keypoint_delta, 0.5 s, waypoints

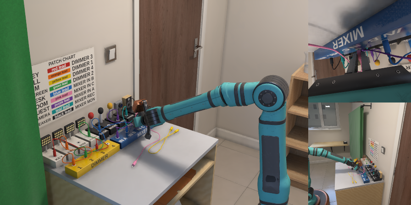R -77 888 1695, -43 53 73, -86 0 -51, 12. Camera 949, 1 41 91, 100 -2 0

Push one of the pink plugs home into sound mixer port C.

R500514502490504492510504504
